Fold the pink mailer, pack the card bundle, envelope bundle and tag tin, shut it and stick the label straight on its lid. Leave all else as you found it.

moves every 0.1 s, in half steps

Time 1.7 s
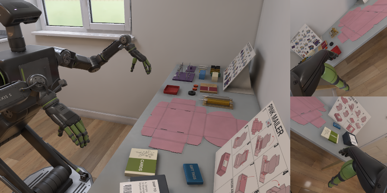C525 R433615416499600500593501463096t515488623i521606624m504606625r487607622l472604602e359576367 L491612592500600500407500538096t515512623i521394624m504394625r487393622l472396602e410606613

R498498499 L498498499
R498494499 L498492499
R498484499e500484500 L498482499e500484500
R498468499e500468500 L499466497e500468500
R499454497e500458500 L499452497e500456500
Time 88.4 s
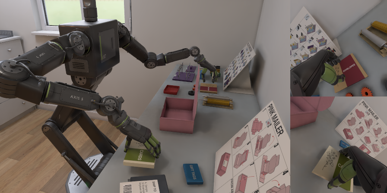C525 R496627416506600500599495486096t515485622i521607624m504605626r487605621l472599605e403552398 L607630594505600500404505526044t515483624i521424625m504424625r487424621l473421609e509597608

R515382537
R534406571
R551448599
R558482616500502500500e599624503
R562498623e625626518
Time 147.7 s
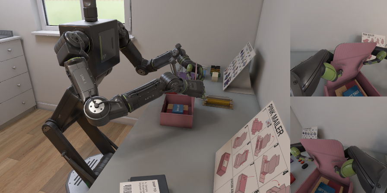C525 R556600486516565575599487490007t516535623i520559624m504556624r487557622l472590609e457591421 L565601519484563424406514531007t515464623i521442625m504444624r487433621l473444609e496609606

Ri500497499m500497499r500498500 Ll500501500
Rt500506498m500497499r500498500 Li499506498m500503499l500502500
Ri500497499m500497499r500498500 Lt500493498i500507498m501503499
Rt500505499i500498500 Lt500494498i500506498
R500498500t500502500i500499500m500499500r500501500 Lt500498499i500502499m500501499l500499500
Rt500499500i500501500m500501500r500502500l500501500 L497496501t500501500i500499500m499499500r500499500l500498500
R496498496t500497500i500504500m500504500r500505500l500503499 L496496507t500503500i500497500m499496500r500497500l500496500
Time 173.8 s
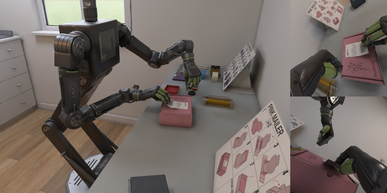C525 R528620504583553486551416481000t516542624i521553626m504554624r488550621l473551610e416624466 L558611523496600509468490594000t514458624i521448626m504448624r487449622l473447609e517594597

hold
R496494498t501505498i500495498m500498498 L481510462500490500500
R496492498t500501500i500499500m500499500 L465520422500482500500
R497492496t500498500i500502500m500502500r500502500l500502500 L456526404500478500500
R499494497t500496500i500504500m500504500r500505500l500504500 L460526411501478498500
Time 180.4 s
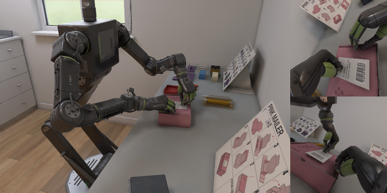C525 R528624484559575530579438499006t517541622i521561625m504561625r488561622l472564610e434590411 L549624501495600507451492587000t513457624i521452624m504449624r487449621l473447609e512602584

R504516500t497484503
R504520500t496483503
R504520500t496481504
Rt496478505
R506518501t495476505
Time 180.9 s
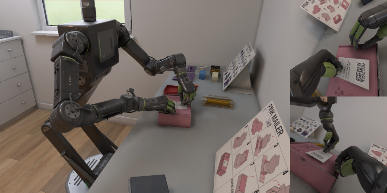C525 R528625484559575530578438499005t517541621i521561625m504561625r488561622l472564610e434591411 L549624501496600507451492587000t513457624i521452624m504449624r487449621l473447609e512602584

Rt495474505
Rt495473505 L502524510
Rt495471505 L506520519
Rt495470505 L509518531
R504522500t494469504 L504516540
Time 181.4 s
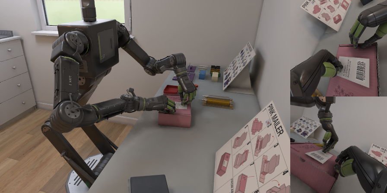C525 R528624484560574530578438499007t517539622i521561625m504561625r488561622l472564610e434591411 L549624503495600506451492587000t513456624i522450625m504448624r487449621l473447609e512602585

Rt494468504 L492514538
Rt493467503 L473514531t503489496i498508497r500502500l500502500
Rt493466503 L458514521t503488495r500501500l500500501
Rt494465503 L450514515504500502500i499508497
Rt494465503 L448512514r500499500l500499500
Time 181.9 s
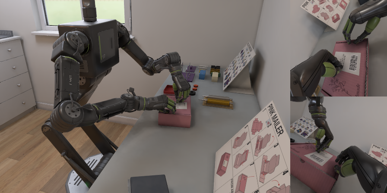C525 R528624484560574530578438499009t515538623i521561625m504561625r488561622l472564610e434590411 L542624509496600507451492587000t512455623i521450625m504448625r487450622l473447610e508604592

Rt494464503 L449512513t503495499i500504499m501501500
L450510511t502498499i500501499
Rt494464502 L453510505t502498499i500501499
Rt494464502 L460510496m500501500
Rt494463502 L471508477i500501500
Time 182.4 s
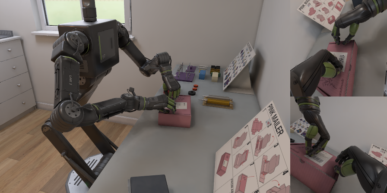C525 R528624484560574530578437499010t515537623i521561625m504561625r488561622l472564610e434590411 L529625510496600507450491586000t513457624i521450625m504449625r487449622l473447609e504608594

L485508463
Rt495463502 L491508455
Rt495464501 L497508456t502496498i501499500
L517506466i501498501
Rt495465502 L540506478t502496498
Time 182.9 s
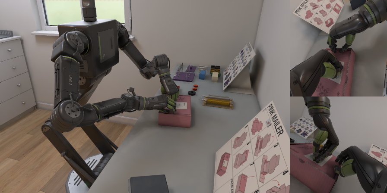C525 R528624484560574530578437499010t516536623i521561625m504561625r488561622l472564610e434590411 L528625500495600508451491587000t513459624i522452624m504450624r487449622l473447609e505608584

Rt495466502 L554506487t502491497i500501500m500499500
L558508491t503485495i499503498m500501499
L560508492t503485495
Rt494465503 L560508492
L559508494t504486495
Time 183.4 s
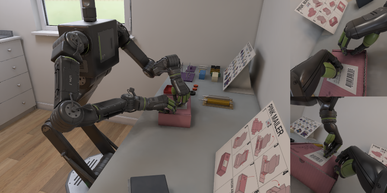C525 R528624484560574530578437499010t516536622i521561625m504561625r488561622l472564610e434590411 L541625496495600508451490587000t512457623i521453624m504450624r487449622l473447609e510604580

Rt494464503 L556508495t503491498i499502500m500500501r500504500l500504500
L539510497t504489497i499503499r501500500l500501500
Lt504488496m500501500r500499500
Rt494464503 Lt504486495i499504498l500498500
Lt504485494i499505498m500501499
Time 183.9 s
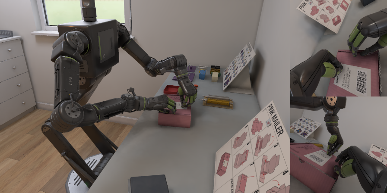C525 R528624484560574530578437499010t516536622i521561625m504561625r488561622l472564610e434590411 L548624495495600508451491587000t512457624i521452624m504450624r487449622l473448609e513601577

R500524500t494455501i500508500m500509500r500509500l500508500 L504506504t504486495
R500510500t495444496i500519500m500520500r500514500l500516500 L506484505t504496498i500496501m500494501r500493501l499493501
R498494499t496444496m500517500l500516500 L504458513500498500500t503516501i501483502m500487501r500485501l498483502
R494480495t497449495m500510500r500512500l500511499 L502442546492494498500t503529501i501473501m500476502r500474500l500474500
R487472487498500504500t497459494m500503500 L499448587486488497500t501529501i500475500m500481500r501481499l500482500
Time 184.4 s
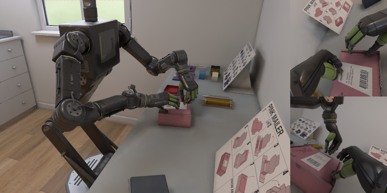C525 R529619484559575530579438499053t516512626i521580626m504579625r488576622l472581610e435588409 L549618499495600506449492586019t515470624i522436626m504435626r487433623l471430611e514600581

R479470465495500502500t497472494 L496460616482484496500t500517500i499484499m500485500l501490499
R477468444493498501500t496486496 L495468627480482495500r500494499l501494499
R477464430492496498500t497500499 L496474630480482495500m500496500
R477464426492496498500t499514502 L498476629480482495500i500499500
R477466426492496498500t501521503 L498476629480482495500
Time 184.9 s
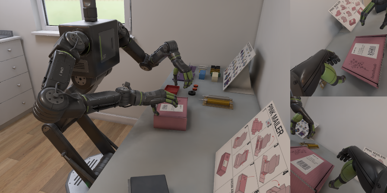C525 R524611469558577527579438504074t513492622i521580626m504580625r488581622l472583609e424573401 L549609531501599487436511576052t515487624i521420625m504420625r487420621l473417610e501602613

R476466428492498498500t501521502 L498476629480482495500e410480614
R476468428492498498500t501514501 L498476629479482496500e399478599
R478470433492496498500 L498476620480484495500e401478578
R486482457 L499484573488490496500
L501496525
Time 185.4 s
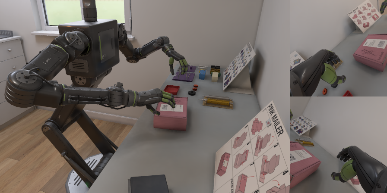C525 R518604451559577523578438511053t515513624i521580626m504580625r488581622l472583609e411559397 L548603561509595471426526563052t515487624i521420625m504420625r487419621l473417610e477597636

hold
R503500499 L503502499
hold
hold
R497496501
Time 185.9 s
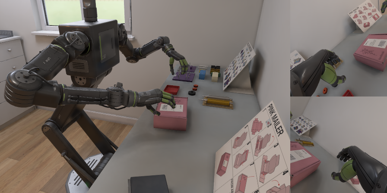C525 R519604451559577524578438510052t515513624i521580626m504580625r488581622l472583609e411559397 L549603562508595471426525562052t515487624i521420625m504420625r487419621l473417610e477597636

R496496500 L497500501
hold
hold
hold
hold
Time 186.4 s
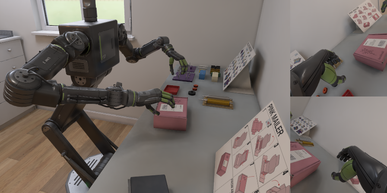C525 R518603451559577524578438510052t515513624i521580626m504580625r488581622l472583609e410558397 L549604562508595471426525562052t515487624i521420625m504420625r487419621l473417610e477597636

hold
hold
hold
hold
hold
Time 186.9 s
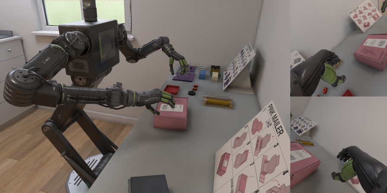C525 R518603451559577524578438510052t515513624i521580626m504580625r488581622l472583609e410558397 L549604562508595471426525562052t515487624i521420625m504420625r487419621l473417610e477597636

done
